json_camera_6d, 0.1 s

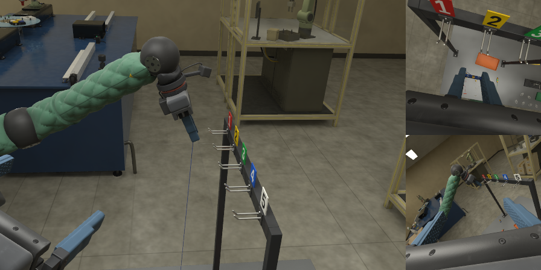R -168 64 415, 27 -27 93, 86 49 -11, 110. L -23 -5 959, 35 82 46, 11 45 -89, 29. Camera 1838, 5 -89 -45
{"right": {"position": [-0.168, 0.064, 0.415], "rotation": [0.427, -0.828, -0.364, 0.863, 0.493, -0.108], "gripper": 0.110}, "left": {"position": [-0.023, -0.005, 0.959], "rotation": [0.931, -0.360, -0.064, 0.112, 0.448, -0.887], "gripper": 0.029}}

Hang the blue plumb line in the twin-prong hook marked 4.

{"right": {"position": [-0.168, 0.065, 0.415], "rotation": [0.427, -0.828, -0.364, 0.863, 0.493, -0.108], "gripper": 0.110}, "left": {"position": [-0.020, 0.013, 0.923], "rotation": [0.932, -0.357, -0.063, 0.110, 0.444, -0.889], "gripper": 0.000}}
